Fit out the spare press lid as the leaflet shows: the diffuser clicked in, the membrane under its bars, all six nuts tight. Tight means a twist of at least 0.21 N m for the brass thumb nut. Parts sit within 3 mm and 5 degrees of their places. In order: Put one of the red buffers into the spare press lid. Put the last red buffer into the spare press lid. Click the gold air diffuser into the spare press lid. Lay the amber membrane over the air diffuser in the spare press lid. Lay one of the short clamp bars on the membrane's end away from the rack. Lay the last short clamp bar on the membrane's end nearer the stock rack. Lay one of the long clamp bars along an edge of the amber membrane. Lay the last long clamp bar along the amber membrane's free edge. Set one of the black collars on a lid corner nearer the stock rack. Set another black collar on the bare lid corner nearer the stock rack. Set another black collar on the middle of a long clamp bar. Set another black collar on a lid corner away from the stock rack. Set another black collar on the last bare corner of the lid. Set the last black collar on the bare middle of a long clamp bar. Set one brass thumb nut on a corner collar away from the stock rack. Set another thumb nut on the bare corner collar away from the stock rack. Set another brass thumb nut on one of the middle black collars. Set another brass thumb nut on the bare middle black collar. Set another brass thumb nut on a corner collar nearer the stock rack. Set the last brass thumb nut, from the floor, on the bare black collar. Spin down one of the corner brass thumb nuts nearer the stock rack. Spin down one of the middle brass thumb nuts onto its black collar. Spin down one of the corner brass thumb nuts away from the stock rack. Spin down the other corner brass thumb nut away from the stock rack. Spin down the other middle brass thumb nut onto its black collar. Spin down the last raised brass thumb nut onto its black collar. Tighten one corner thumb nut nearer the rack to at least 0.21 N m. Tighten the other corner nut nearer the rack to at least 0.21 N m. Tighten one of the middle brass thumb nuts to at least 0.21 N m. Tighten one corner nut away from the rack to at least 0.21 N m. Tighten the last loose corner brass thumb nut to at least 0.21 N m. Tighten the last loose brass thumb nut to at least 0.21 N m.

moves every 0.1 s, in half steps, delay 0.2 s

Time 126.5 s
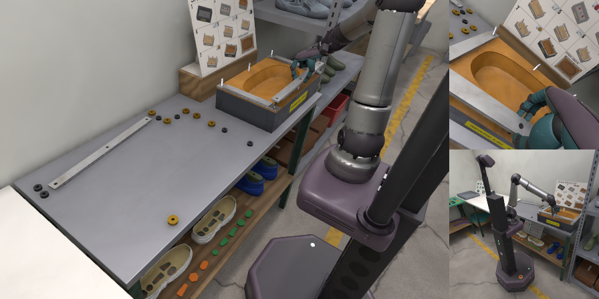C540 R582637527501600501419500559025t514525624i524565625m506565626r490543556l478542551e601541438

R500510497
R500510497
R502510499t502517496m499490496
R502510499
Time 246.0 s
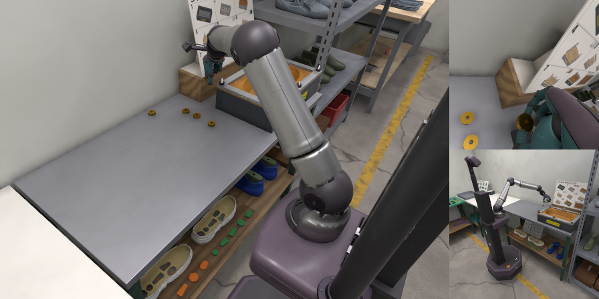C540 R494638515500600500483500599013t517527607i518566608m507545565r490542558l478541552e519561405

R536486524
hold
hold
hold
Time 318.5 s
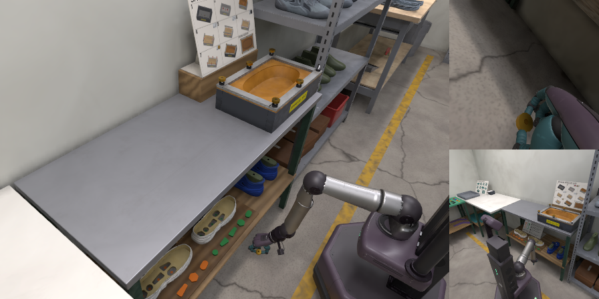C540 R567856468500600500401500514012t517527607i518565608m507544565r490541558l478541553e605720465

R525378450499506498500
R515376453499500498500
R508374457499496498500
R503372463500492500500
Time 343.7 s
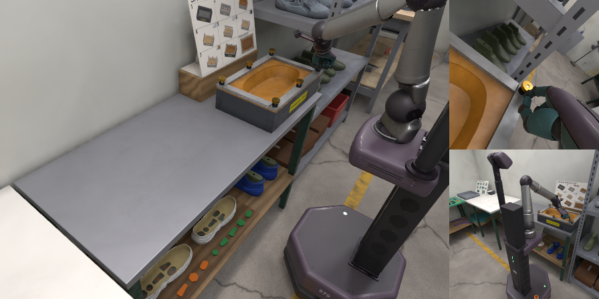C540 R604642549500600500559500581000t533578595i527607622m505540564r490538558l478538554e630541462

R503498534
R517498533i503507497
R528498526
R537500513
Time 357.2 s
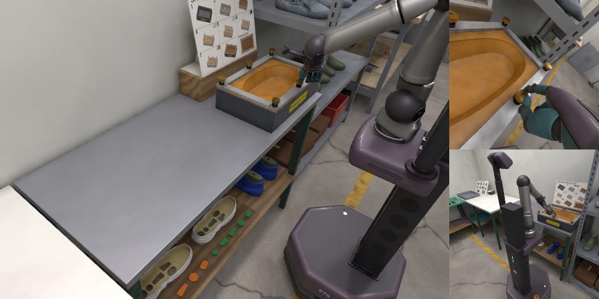C540 R584641513500600500536500593000t533578595i533618618m505540564r490538558l478538554e643539459

R477500473i497490505
R467500483i500490504
R463500497i501493503
R465500511i503495502
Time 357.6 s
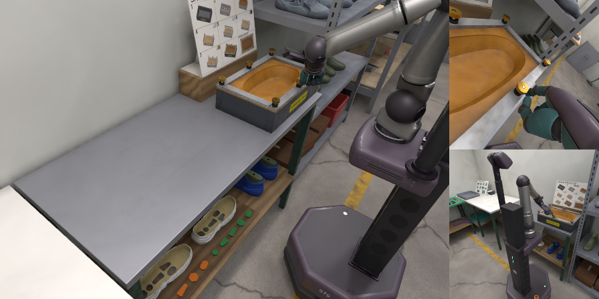C540 R582641508500600501537499593000t533578595i524613620m505540564r490538558l478538554e643539458

R474500525i504499500
R487500534i503499500
R501500536i504501499
R516498534i505504499
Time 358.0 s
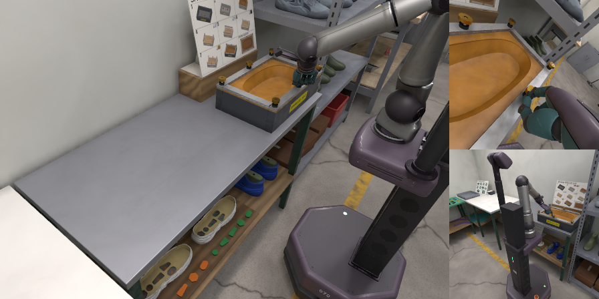C540 R576642509501600500537499593000t533578595i525603624m505540564r490538558l478538554e637540456

R528498526i504509497
R537500516i501510497
R541500502i499508498
R541498489500502500500i496507498
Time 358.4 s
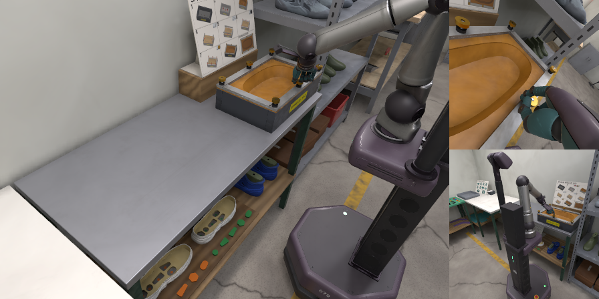C540 R578642515500600500535500594000t533578595i533603623m505540564r490538558l478538554e637540456

R533498477i494502500
R520500468i493499501
R504502462
R490500464i496495502
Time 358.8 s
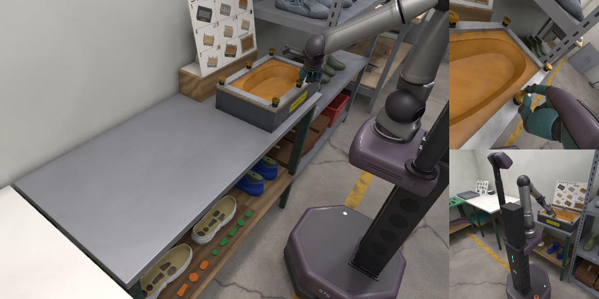C540 R584641513500600500536500593000t533578595i532618618m505540564r490538558l478538554e643539459

R478500471i499493503
R467500483i500493503
R463500497i503492503
R465500511i506492503
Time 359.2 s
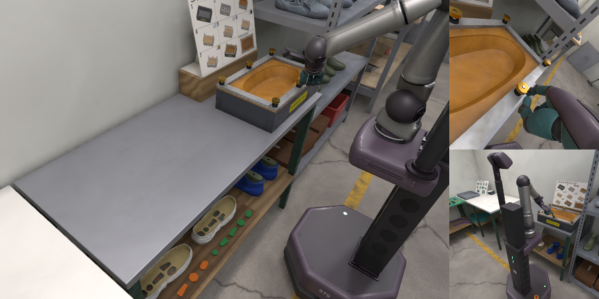C540 R582641508500600500537500593000t533578595i524616619m505540564r490538558l478538554e644539459

R471500525i509493503
R485500534i507497501
R500498537i504500500
R514498532i502501500
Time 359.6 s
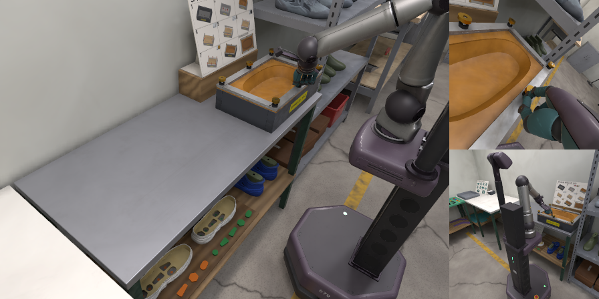C540 R577642509500600500537499593000t533578595i528604623m505540564r490538558l478538554e638540456

R526500525i500505499
R534500513i499504499
R541500502i497506498
R541500489i494507498
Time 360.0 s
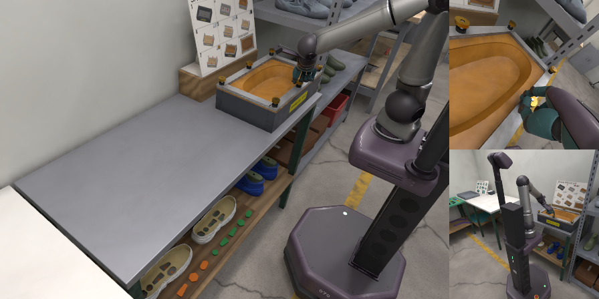C540 R578642515500600500535500594000t533578595i533602624m505540564r490538558l478538554e637540457

R535498476i492505499
R520498465i492500501
R504500462i495498501
R489502465i497494502
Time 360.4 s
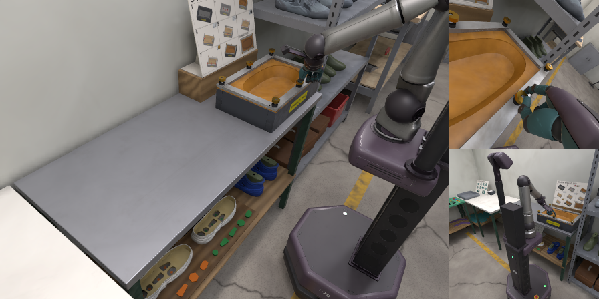C540 R584641513500600500536500593000t533578595i530617619m505540564r490538558l478538554e643539459

R485500473i499493502
R487500485i500494502
Ri501496502
Ri502496502
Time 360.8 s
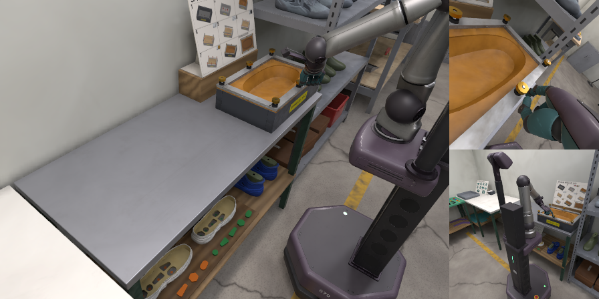C540 R583642508500600500536500593000t533578595i524611620m505540564r490538558l478538554e644539459

Ri503496502
Ri504496502
hold
Ri505496501
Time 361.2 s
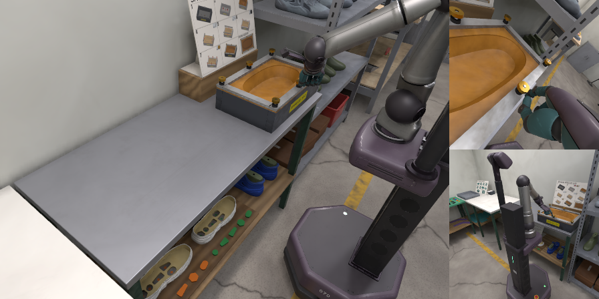C540 R582642507500600500537500593000t533578595i524610621m505540564r490538558l478538554e643539458

Ri505497501
R497500500i505498501
R487500500i506499500
R476500502i506499500
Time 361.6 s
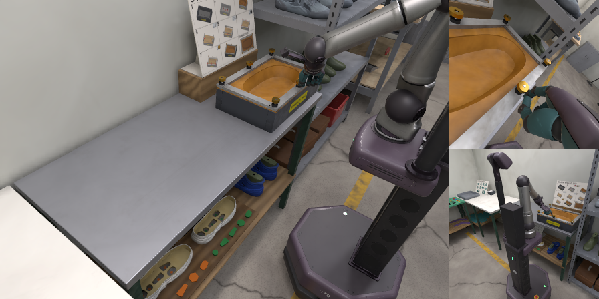C540 R582641507500600500537499593000t533578595i526608622m505540564r490538558l478538554e643539458

R469500510i507499500
R472500519i503502499
R484500527i502502499e473506486
R494500534i499504499
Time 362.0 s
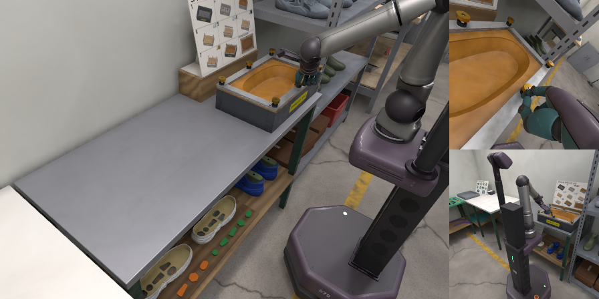C540 R578642508500600500536500593000t533578595i532605623m505540564r490538558l478538554e640539457

R509500532i497503499
R520498530i496503499
R531498521i497502499
R539498509
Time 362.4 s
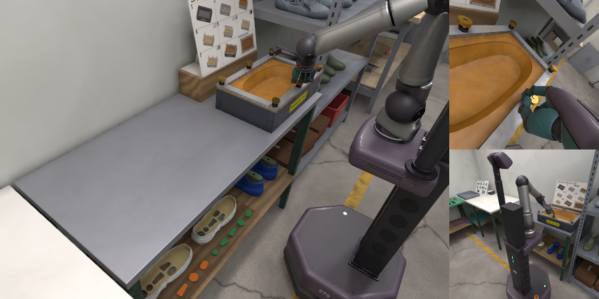C540 R577642513500600500536500593000t533578595i532608622m505540564r490538558l478538554e636540456

R540498495
R536500480
R524500469i495498501
R511500464i495497502
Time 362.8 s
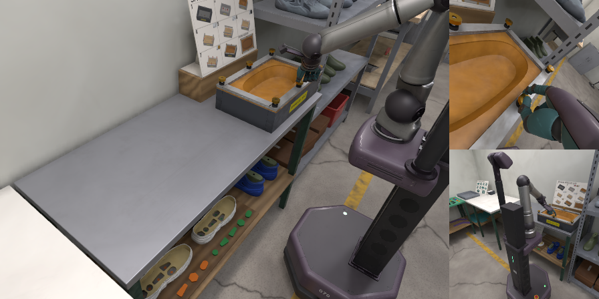C540 R582641515500600500535500594000t533578595i532614619m505540564r490538558l478538554e641539458

R496500464i496495502
R483500467i498494503
R472500476i499493503
R467500489i502492503
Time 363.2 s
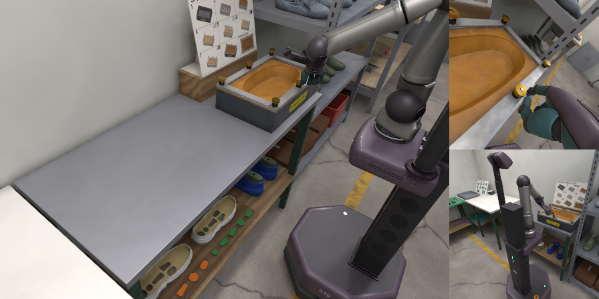C540 R584641510500600500536500593000t533578595i525616619m505540564r490538558l478538554e645539459

R466500503i504492503
R468500514i506495502
R479500515i506499500
Ri503502499
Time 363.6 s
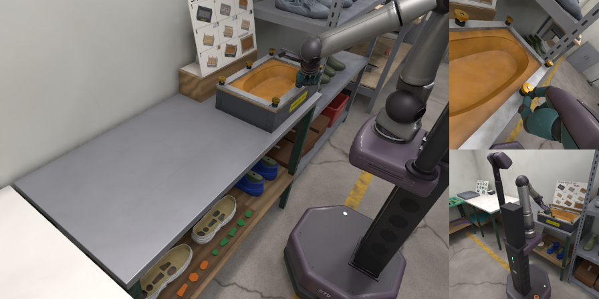C540 R578642508500600500537500593000t533578595i525605623m505540564r490538558l478538554e640539456

R501498504i501503499
Ri501505499
Ri500504499
Ri500505498
Ri499504498
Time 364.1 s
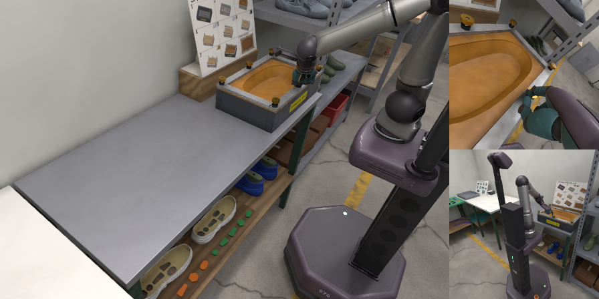C540 R576642509500600500536500593000t533578595i529607623m505540564r490538558l478538554e637540456

R497494497i499505498
R487484488i499505498
R478476471500496500500i499505498
R474472451500486500500i500501500
R480476430500474500500i500498501
R484486414500466500500
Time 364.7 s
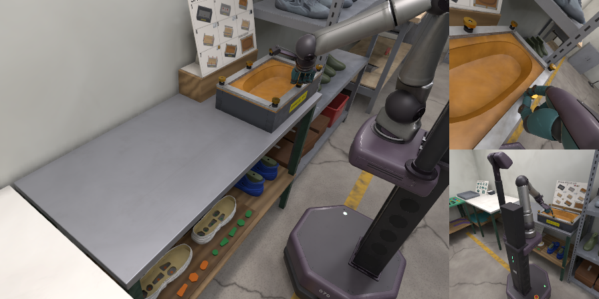C540 R574639507500600500535500594000t533578595i529612620m505540564r490538558l478538554e637540455

R488496403500460500500
R490502398500458500500
R488504397498458501500
R488504400498458501500
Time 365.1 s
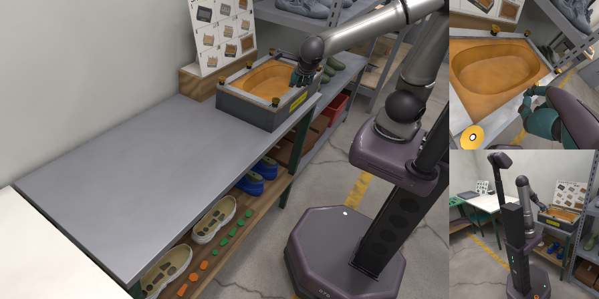C540 R570637493500600501517499598000t533578595i529611621m505540564r490538558l478538554e643539457

R487512414498464501500
R487524438500472500500
R482528460500482500500
R475520474
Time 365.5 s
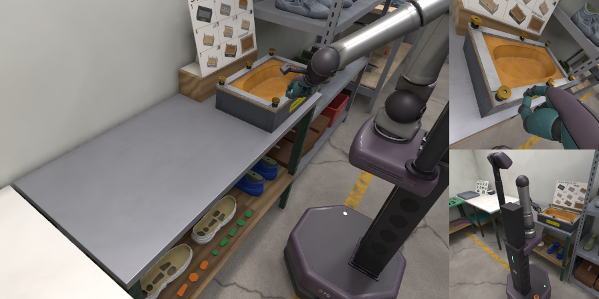C540 R568638476500600500492500600000t533578595i529610621m505540564r490538558l478538554e647538458

R471508478
R469502482
R467498486
R465498496i503500500
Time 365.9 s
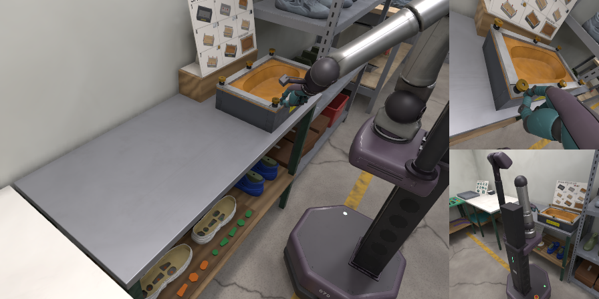C540 R564642469500600501485499599000t533578595i528610621m505540564r490538558l478538554e642539454

R467500510
R473498523i504503499e481506484
R485498531
R497498537
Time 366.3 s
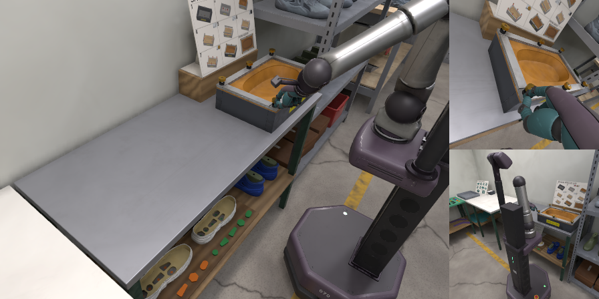C540 R558642468500600501485499599000t533578595i527607622m505540564r490538558l478538554e638541450

R511498538
R523498533i500506498
R534498524i499506498
R540498510i497505498
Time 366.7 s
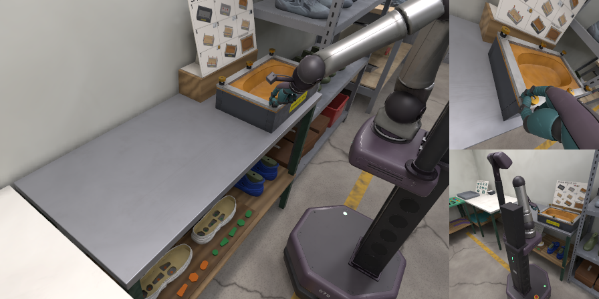C540 R555642473500600500483500599000t533578595i533606623m505540564r490538558l478538554e637541450

R540500495i495501500
R534500479i494498501
R524500469i494496502
R509500464i495494502
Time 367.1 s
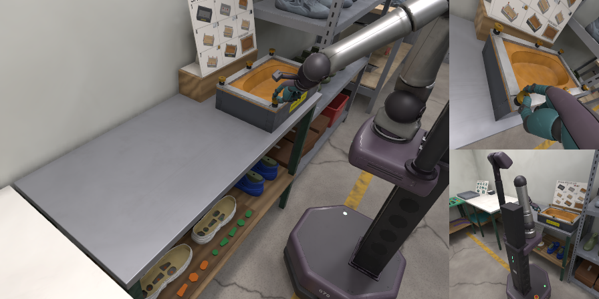C540 R561641476500600500484500599000t533578595i534618617m505540564r490538558l478538554e641540453

R501500467i497493503
Ri499493503
Ri502494503
Ri503492503
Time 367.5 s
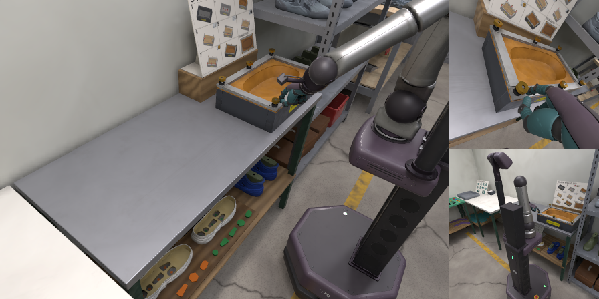C540 R563642470500600501485499599000t533578595i524616618m505540564r490538558l478538554e642539453

Ri503494502
Ri504494502
R496500498i503500500
R486498493i502503499
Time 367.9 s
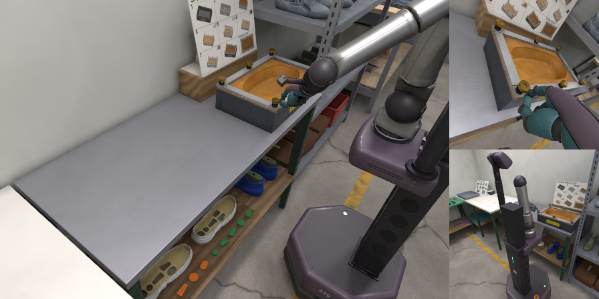C540 R563642469500600501485499599000t533578595i526607622m505540564r490538558l478538554e642539453

R477498491i501502499
R469498498i501502499
R468498509i501503499
R473498521
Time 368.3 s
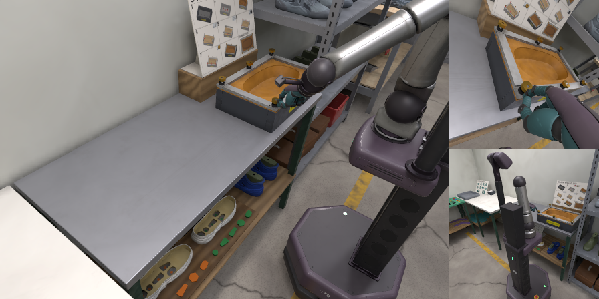C540 R561642468500600500485500599000t533578595i528606622m505540564r490538558l478538554e640540451

R486498530i501504499
R497498537i501506499
R511500538i501507498
R523500533i499509497
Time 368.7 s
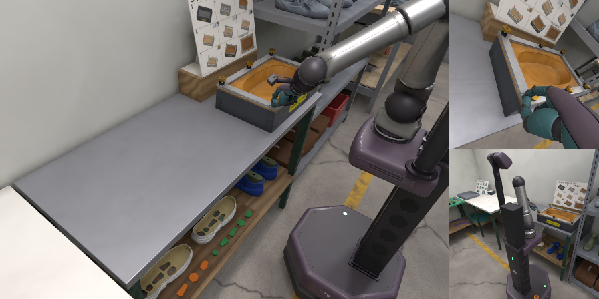C540 R555642470500600500484500599000t533578595i529604623m505540564r490538558l478538554e636541449

R535500523i498508497
R543498511i495505498
R540498495i496501500
R533500480i495501500
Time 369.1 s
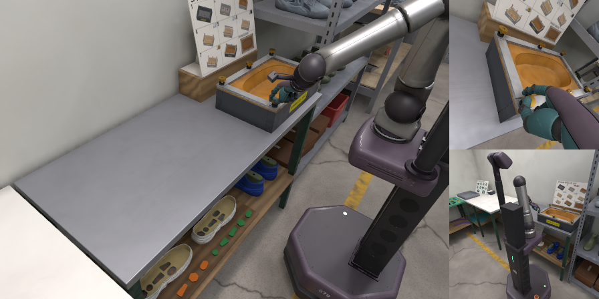C540 R557642475500600500483500599000t533578595i533614619m505540564r490538558l478538554e638540452

R519500470i497499501
R508500467i498495502
R496498467
R481498472i500493503
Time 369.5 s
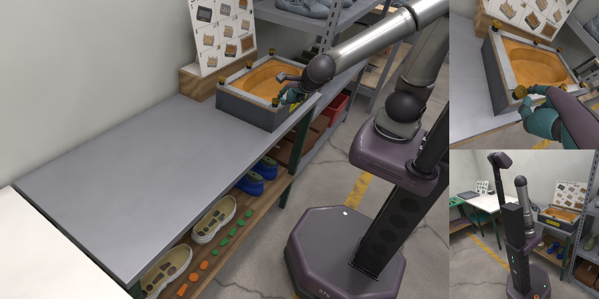C540 R563642473500600501485499599000t533578595i527620617m505540564r490538558l478538554e642539454

R473500481i504494503
R465500493i507494503
R464500507i509495502
R470500523i507498500
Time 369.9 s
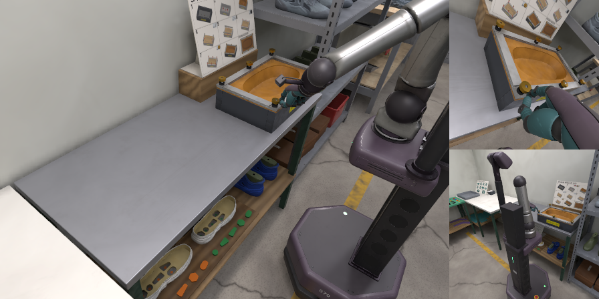C540 R561642468500600501486499599000t533578595i520612621m505540564r490538558l478538554e640540451

R483498533i504500500
R496498538i502502499
R510498533
R524498532i501508497
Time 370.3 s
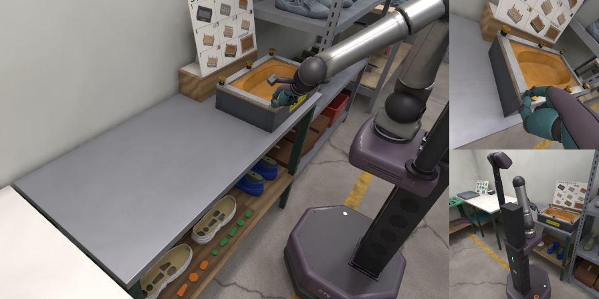C540 R556642470500600500485500599000t533578595i530603624m505540564r490538558l478538554e636541450

R534498524i497506498
R542498512i495508498
R541498496i492504499
R537500479i492500501
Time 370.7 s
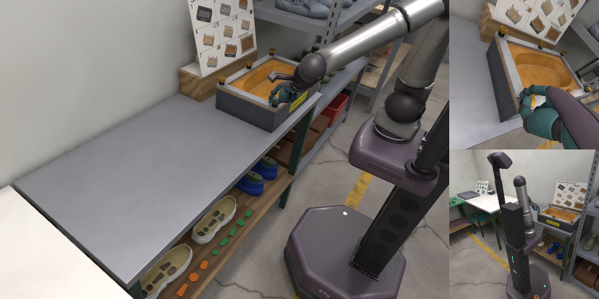C540 R557642475500600500483500599000t533578595i537609621m505540564r490538558l478538554e638540452

R522500468i495496502
R509500464i497493503
R494500465i500495502
R481500472i500495502
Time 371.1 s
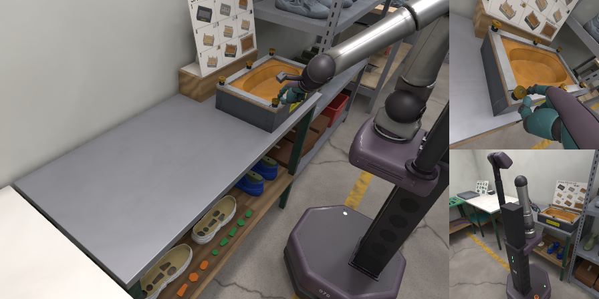C540 R563642473500600500484500599000t533578595i527616619m505540564r490538558l478538554e642539454

R472500479i501495502
R464498491i504495503
R464498507i506497502
R471500522i506501500
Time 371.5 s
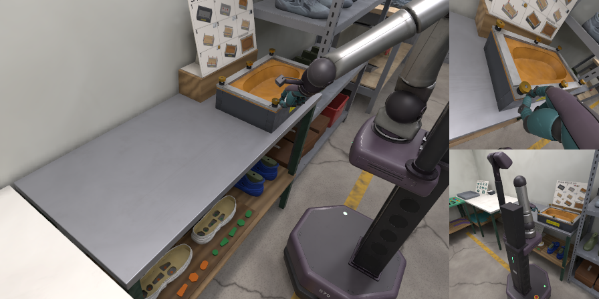C540 R561642468500600501486499599000t533578595i521610621m505540564r490538558l478538554e640540452

R485500531i505504498
R497500537i506507497
R511500538i504509497
R523498533i502508497
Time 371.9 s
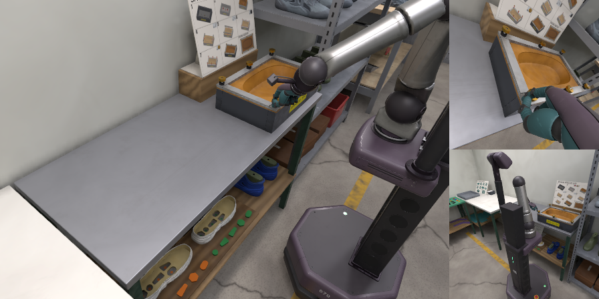C540 R556641470500600501484499599000t533578595i528601624m505540564r490538558l478538554e636541450

R534498524i500506498
R540498510i497505498
R540500495i495501500
R534500479i494499501
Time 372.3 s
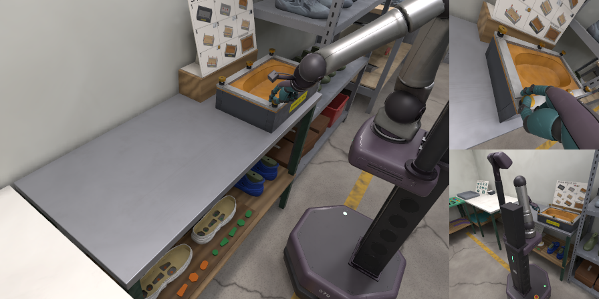C540 R557642475500600500483500599000t533578595i536611620m505540564r490538558l478538554e638540452

R521500469i495495503
R509500464i494493504
R501500467i496490504
hold
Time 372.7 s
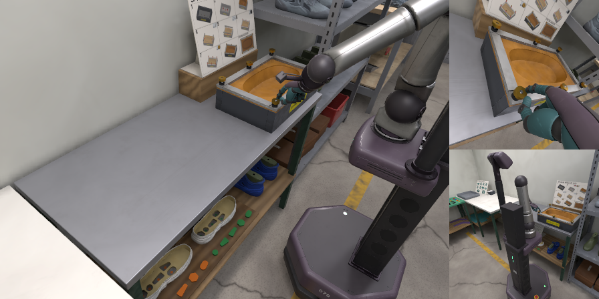C540 R563642474500600501485499599000t533578595i530619617m505540564r490538558l478538554e642539454

Ri500492503
Ri501495502
Ri503495502
Ri504500500
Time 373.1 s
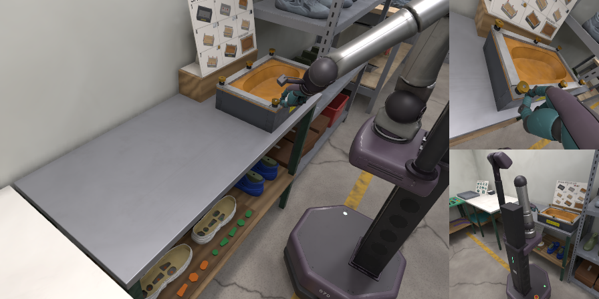C540 R563642469500600501485499599000t533578595i524610621m505540564r490538558l478538554e642539453

R497498497i503503499
R487498490
R474498488i502504499
R465500496i503504498e475510474
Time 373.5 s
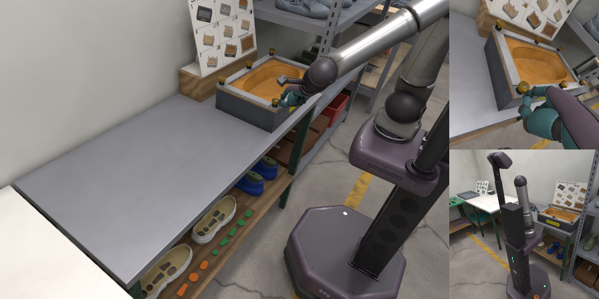C540 R563642469500600500485500599000t533578595i527607623m505540564r490538558l478538554e642539453

R467500510
R473498523
R483498533i503507498
R496498538i502509497
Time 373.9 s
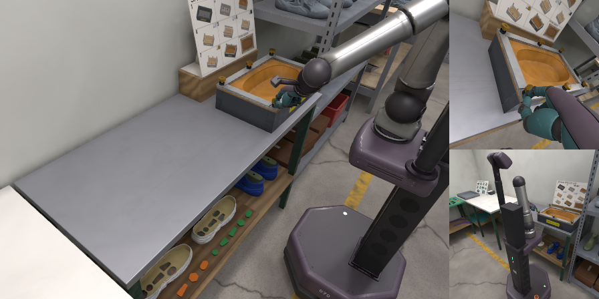C540 R558642468500600501485499599000t533578595i528605623m505540564r490538558l478538554e638541450

R510498536i500508497
R524498532i499507497
R534500521500502500500i498505498
R539500509
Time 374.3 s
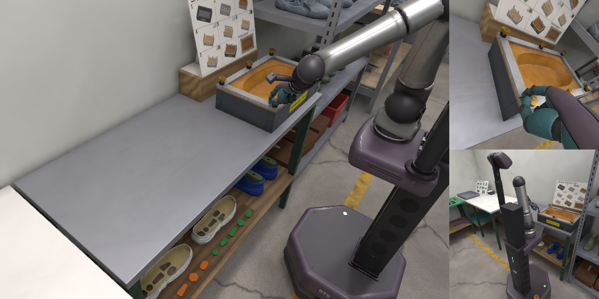C540 R555642473500600500484500599000t533578595i533610621m505540564r490538558l478538554e637541450

R537500494i497501500
R531500481i496500500
R519498470i497498501
R507500465i497495502
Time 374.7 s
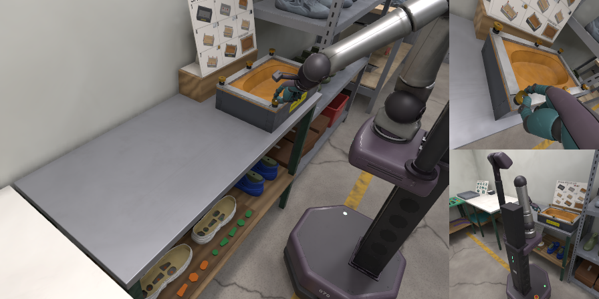C540 R561642475500600500484500599000t533578595i531617618m505540564r490538558l478538554e641540453

R496498467i499494503
R481500472i500492504
R472500479i503492504
R464500491i505492504
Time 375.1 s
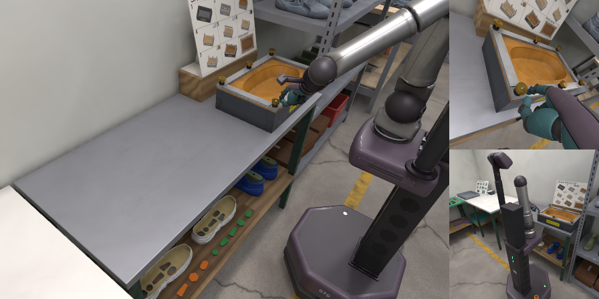C540 R563642470500600501485499599000t533578595i525618617m505540564r490538558l478538554e642540453

R463500506i508492503
R467500523i507497501
R481498527i505500500
Ri503500500
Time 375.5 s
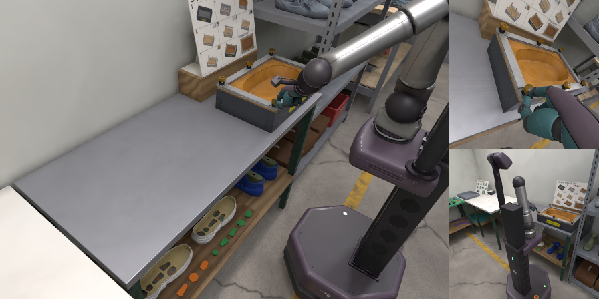C540 R558642468500600501485499599000t533578595i526605623m505540564r490538558l478538554e638541450

Ri501504498
Ri499505498
Ri498505498
Ri498504499
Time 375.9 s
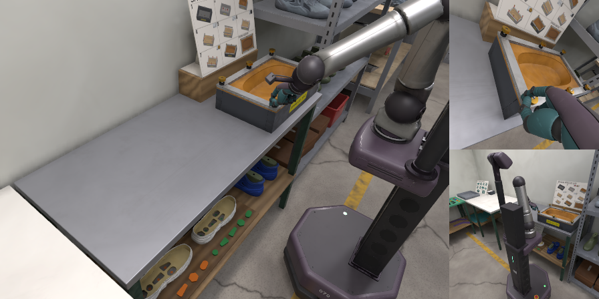C540 R555642471500600500485500599000t533578595i531604623m505540564r490538558l478538554e636541449

R497496497i498504499
R488490486i498504499
R477480491500498500500
R464470510500496500500
